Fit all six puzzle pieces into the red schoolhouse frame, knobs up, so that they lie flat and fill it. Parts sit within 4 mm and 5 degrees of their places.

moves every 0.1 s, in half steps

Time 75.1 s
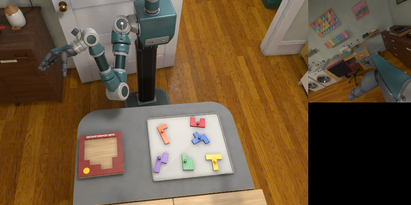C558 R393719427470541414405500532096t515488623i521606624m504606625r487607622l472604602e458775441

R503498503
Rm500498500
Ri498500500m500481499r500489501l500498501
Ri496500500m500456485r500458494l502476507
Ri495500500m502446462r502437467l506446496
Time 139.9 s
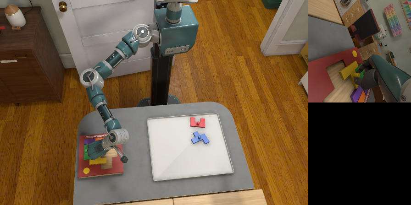C558 R435805363480594526415496448004t515531624i516557626m507544569r490540561l479540555e430750439

hold
Rt500504499i500497499
R501498502t500501500i500499500r500500501l500499501
Rt500499500i500501500m500500501r500499501
Rt500499500i500501500
Rt500498500i500502500
R503496503t501498500i500503500
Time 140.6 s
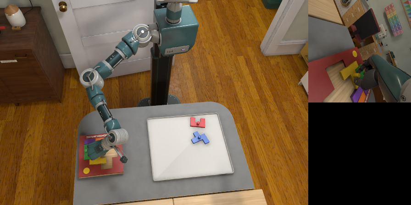C558 R434805363480595526415497448007t515529625i516559626m507544569r490540561l478539556e430750439

R503490503t500495500i499507500
R503474503500498500500t500490500i499513500m500500502r500500502l500500502
R508456506500496500500t500491500i499513500m500499503
R540452518501490502500t500495500m500499503r500500502
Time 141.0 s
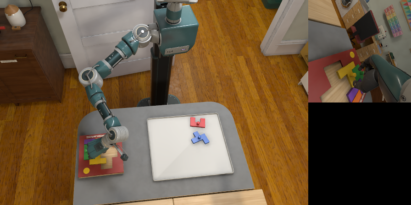C558 R436798363480595525416496446023t515520625i515573626m507543572r490540563l478539557e429749440

R575458529501482502500m500500502r500500502l501500502
R598472537500476500500m500501502r500500502
R605484539500472500500e505500495
R609494540500470500500r500500501l500500501e511504489
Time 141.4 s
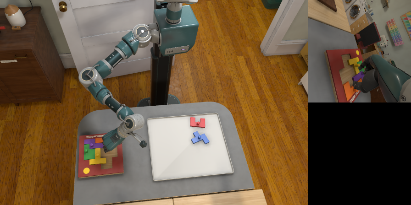C558 R453794370475594522425496434025t515519625i515575626m507544574r490540565l479539559e429748439

R609498540500470500500e517508485
R609500542500470500500
R609500542500468500500
R608500542500468500500
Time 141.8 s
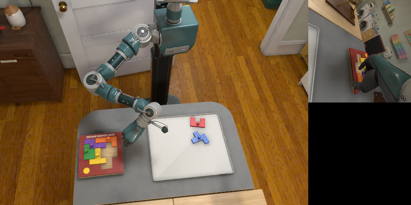C558 R479794379470594514445495417025t515519625i515575626m507544574r491540566l479539560e434751435

R607498541500466500500
R607498541500466500500e541510470
R607500541500466500500e547502466
R607498541500466500500e550498465
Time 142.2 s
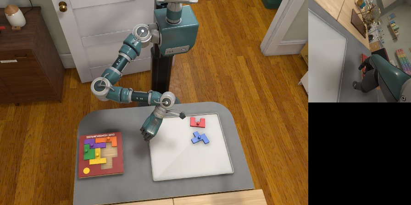C558 R499793386468594507465494407025t515519625i515575626m507544574r491540566l479539560e444753429

R607498541500466500500e556494463
R607500541500466500500e561494464
R607500541499466498500e565490465
R607498541499466498500e570468462
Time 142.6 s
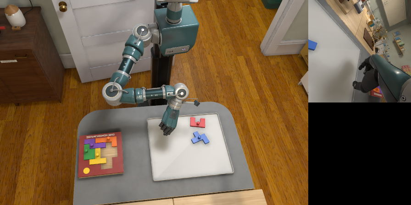C558 R525793395467595497492494400025t515519625i515575626m507544574r491540566l479539560e457752421

R605498541500468500500e578448459
R605500541500468500500e581438463
R606502539500470500500e589436469
R605502539499472498500e595434477
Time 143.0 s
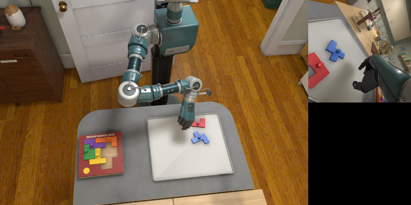C558 R547794403469594489515494401025t515519625i515575626m507544574r491540566l479539560e476740413

R603506540499472498500e596450487
R595516536500474500500e584484495
R581528531500478500500e571510501
R554536522499484498500
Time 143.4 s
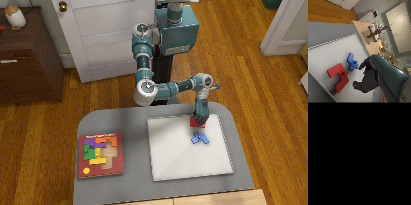C558 R566798410471594484532494406025t515519625i515575626m507544574r491540566l479539560e495735411

R528534511499490498500
R510520506
hold
hold
R501500502
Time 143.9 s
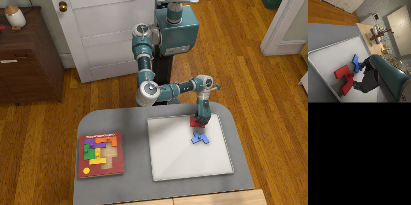C558 R568802411472594483535493407025t515519625i515575626m507544574r491540566l479539560e498738412

Rt500504500i500496500
R503508503502498499500t500506500i500494500
R506518507t500506500i500493500
R506522507t500505500i500493500
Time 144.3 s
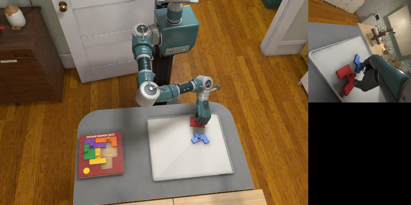C558 R568804411473595483536494407016t515525625i515568626m507544574r491540566l479539560e498739412

R505520505t500505500i500493500
R503516503t500505500i501493500
R501512502t500505500i501493500
R501508502t500505500i501493500
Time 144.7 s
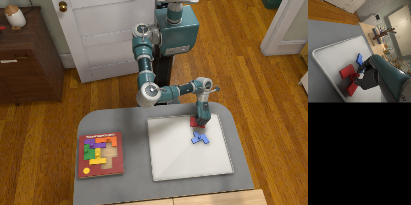C558 R569808411473595483536494407006t515531625i516559626m507544574r491540566l479539560e498741412

Rt500505500i501493500
Rt500502499i500496499
Rt501505498i501494497m500500498r500500498l500500498
Rm500500497r500500497
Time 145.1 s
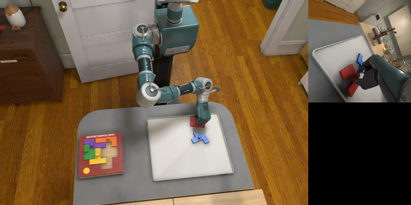C558 R569808411473595483536494407005t515531625i516557626m507544574r491540565l479539559e498741412

Rm500500497l500500497
R501496502m500500497r499501498
R501478502
R498456501500498500500m500500498r500501498l500501499e495470497
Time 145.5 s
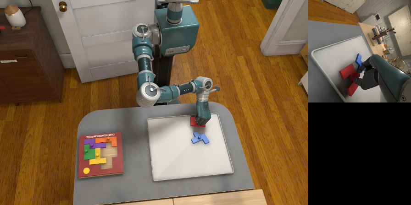C558 R569806411473595483536494407004t515532624i516557625m507544570r490541562l478539556e498741412

R484436496500488500500e465450493
R463428487500478500500e430444495
R433440475500470500500e386450501
R412462467502466501500e357460515
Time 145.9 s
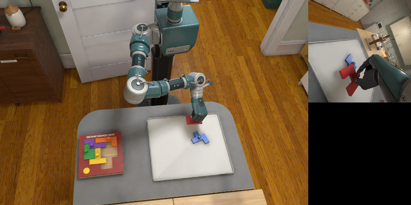C558 R559792407476595479552494415004t515531624i516557625m507544569r490541561l478540555e484730411

R402480463502462501500e341470532
R404490463502462499500e339478549
R409494463500462500500
R411500465501462502500
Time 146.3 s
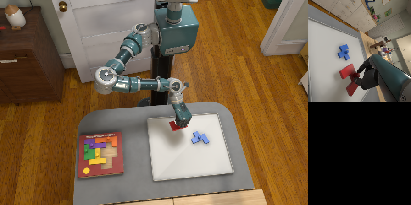C558 R540790399482595474571494430004t515531624i516557625m507544569r490541561l478540555e451725421

R414502466501462502500
R416502466502462499500
R416500468502460499500
R418500467502460499500
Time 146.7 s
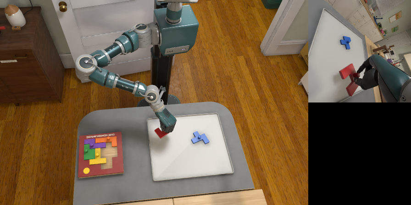C558 R520790390491595469589494456004t515531624i516557625m507544569r490541561l478540555e428724438

R423500470502462499500e448486565
R429500470500466500500
R434498471500468500500
R434500473500468500500
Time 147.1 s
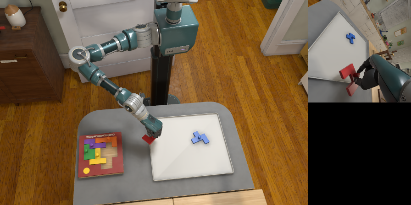C558 R506790383498595468597494475004t515531624i516557625m507544569r490541561l478540555e420723449

R432498473500466500500e479526529
R428500473500462500500
R420498468500460500500
R415496464500460500500
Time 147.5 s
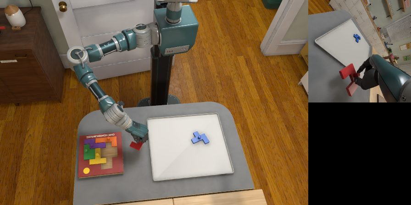C558 R487790375507594468600494504004t515531624i516557625m507544569r490541561l478540555e417727453

R413496462500460500500
R410498461499460498500
R407500458499460498500
R405502456500460500500e540504441
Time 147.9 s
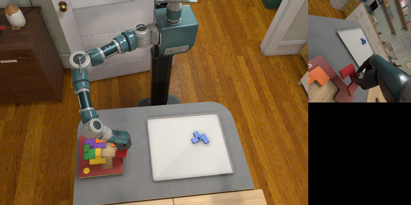C558 R467791366517594471594493532004t515531624i516557625m507544569r490541561l478540555e420730448

R405504458501464502500e553504429
R419512463499470502500e561512429
R434522471499474502500e569526429
R460530482499482502500e560536441
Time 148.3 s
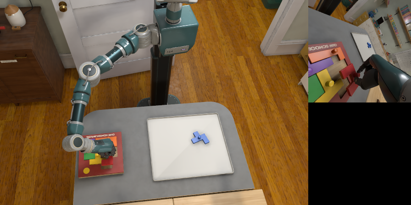C558 R451794358523594474586493551004t515531624i516557625m507544569r490541561l478540555e432732434

R486536496501492502500t500505499i500496499l501500499e540536466
R499528504
R502512506
hold
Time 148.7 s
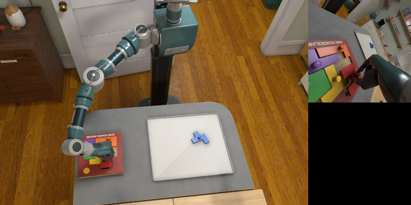C558 R450799358523594475585493553004t515532624i516558626m507544569r490541561l479540555e436736431

hold
R505502503498498507500
R505506505495498512500
R504508505
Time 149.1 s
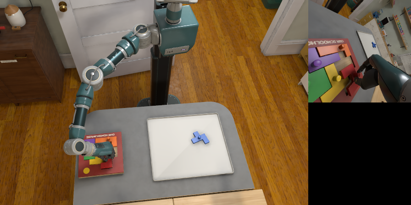C558 R450801358518595474584499554004t515532624i516558626m507544569r490541561l479540555e435736432

R502510506
R503512503
R503512503
R501510504
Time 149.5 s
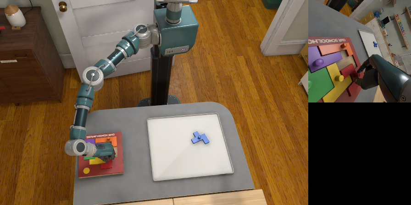C558 R450803358518595474584499554004t515532624i516558626m507544569r490541561l479540555e435737432

R501508504
hold
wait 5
R504498505
hold
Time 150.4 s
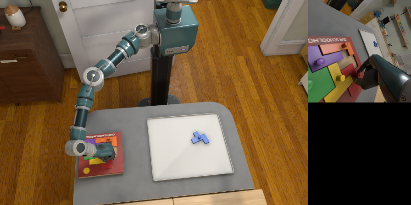C558 R450804358518595474584499554004t515532624i516558626m507544569r490541561l479540555e435738432

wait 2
Rt500502499i500498499
R501496504t500499500i500499500
Ri500501500
Rt500499500i500502500
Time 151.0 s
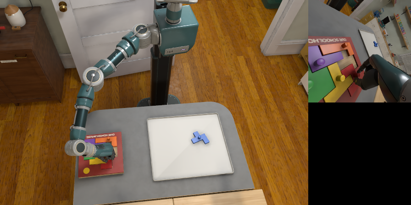C558 R450804358518595474584499554006t515530624i516559626m507544569r490541561l479540555e435737432

Rt500498500i500503500
R504492505t500497500i499503500
R504476505t500492500i499510500m500500502r500500502l500500502
R508460506500502500500t500489500i499514500r500499503l500499502
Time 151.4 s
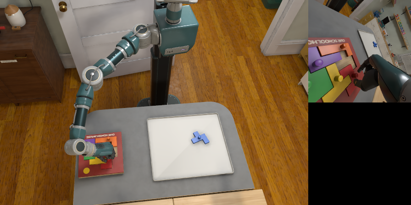C558 R450801358518595473584499554016t515524625i515566626m507544570r490541562l479540556e434737432

R535454515500508500500t500492500i500511500m500500502l500499503
R569458524500514500500t500497500m499500502r500500502
R592470530500520500500m499499503r500500502l500500502e461476538
R602484531500522500500r500500502e471482531
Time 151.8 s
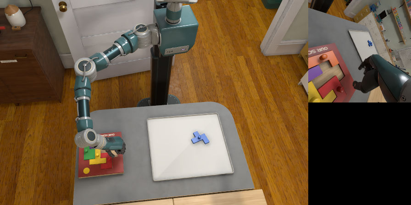C558 R465794362515595472590499544025t515519624i515574626m506543573r490540565l478539559e427731439

R607494532499524498500l500500501e477490523
R607498532499524498500m500500501
R607498532499526498500
R607498532499526496500
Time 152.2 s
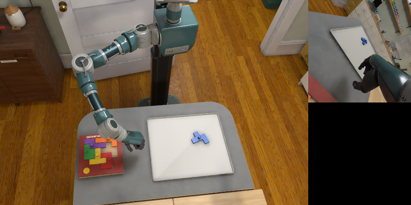C558 R487793368510595469596498526025t515519624i515575626m506543574r490540566l478539559e423730444

R606500530499526496500
R606500530499526498500e513486486
R606500530499528498500e519478478
R604500531498528499500e525474472
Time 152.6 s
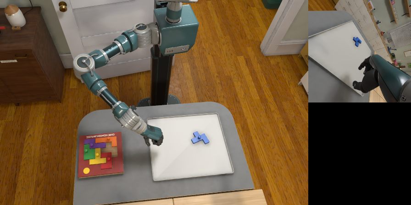C558 R509793374506594468600496507025t515519625i515575626m506543574r490540566l478539559e425727441

R602500530498528499500e534468466
R599498528498526499500e542474459
R599498528499526498500e548496455
R600502530499526498500e550518455
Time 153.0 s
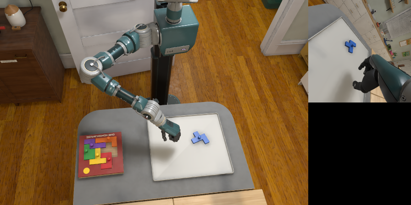C558 R531793380501594467599495489025t515519625i515575626m506543574r490540566l478539559e434722432

R601500528497528497500
R603498527495528497500
R605500526495526497500
R606506528497524497500
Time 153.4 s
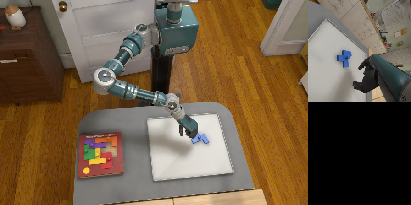C558 R552794386496594466595493471025t515519625i515575626m506543574r490540566l478539559e449728421

R596516525498522499500
R583524522498518499500e586532467
R555532518498512499500
R528534511498508499500
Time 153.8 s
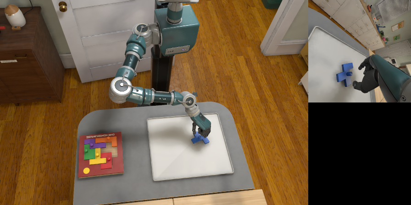C558 R567800390493594466591493460025t515519625i515575626m506543574r490540566l478539559e467734415

R510524506
R503508503500502500500
hold
hold
hold
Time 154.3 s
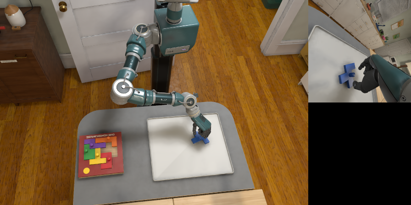C558 R568802391492594466591493459025t515519625i515575626m506543574r490540566l478539559e468737414

hold
R500500500
hold
hold
R501500502
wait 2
R505508503t501505500i500494500
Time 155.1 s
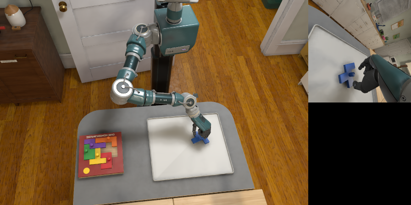C558 R567802390492594466591493459025t515519625i515575626m506543574r490540566l478539559e468737414

R507516504
R505520505500498500500t500505500i500494500
R503518503t500505500i500494500
R501516502499500498500t500504500i500494500
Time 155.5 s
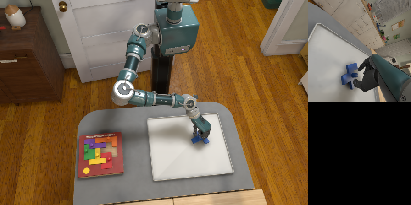C558 R568806390493594466591493460015t515525625i515567626m506543574r490540566l478539559e469740414

R503512503t500505500i500493500
R503506503500500500500t499505500i500493500
Rt500505500i501493500
R501500502t500505500i501493500
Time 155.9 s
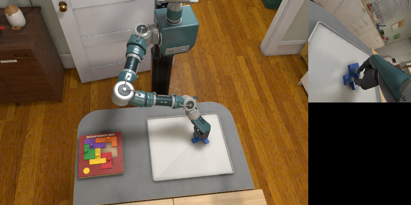C558 R568808391493594466591492459005t515531625i516559626m506543574r490540566l478539559e469741415

Rt500501499i500496499
Rt500505498i500494497m500500498r500500499l501500499
Rm500500497r500500497l501500498
R502496501t501507499i501494499m500500497l501500497
